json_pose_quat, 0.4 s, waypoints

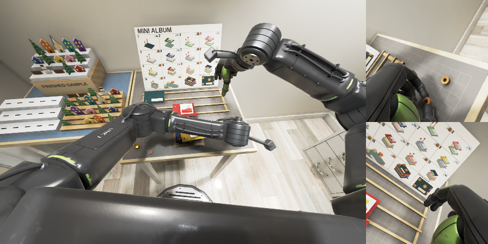R 509 -107 195, -1 -1 -100, 99 16 -1, 74, tips 15 2 124, 24 92 125, 7 92 125, -10 40 66, -21 39 59. L 382 -180 15, 0 0 -100, -94 33 0, 2, tips 17 -34 106, 18 -58 108, 6 -43 68, -9 -40 61, -20 -39 54. Base. Head 5 57. Camera 93 4 547, 55 5 -84, 9 -100 0
{"right": {"position": [0.509, -0.107, 0.195], "rotation": [0.002, -0.647, -0.762, 0.006], "gripper": 0.074, "thumb": [0.015, 0.002, 0.124], "index": [0.024, 0.092, 0.125], "middle": [0.007, 0.092, 0.125], "ring": [-0.010, 0.040, 0.066], "little": [-0.021, 0.039, 0.059]}, "left": {"position": [0.382, -0.180, 0.015], "rotation": [0.001, -0.577, 0.817, 0.001], "gripper": 0.002, "thumb": [0.017, -0.034, 0.106], "index": [0.018, -0.058, 0.108], "middle": [0.006, -0.043, 0.068], "ring": [-0.009, -0.040, 0.061], "little": [-0.020, -0.039, 0.054]}, "base": [0.000, 0.000, 0.000], "head": [0.086, 0.987]}

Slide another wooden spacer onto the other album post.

{"right": {"position": [0.509, -0.106, 0.195], "thumb": [0.015, 0.003, 0.124], "index": [0.023, 0.092, 0.125], "little": [-0.022, 0.039, 0.059]}, "left": {"position": [0.370, -0.102, 0.043], "rotation": [0.000, -0.594, 0.805, 0.001], "gripper": 0.001, "thumb": [0.018, -0.039, 0.104], "index": [0.019, -0.053, 0.105], "middle": [0.006, -0.043, 0.064], "ring": [-0.010, -0.041, 0.057], "little": [-0.021, -0.040, 0.051]}}
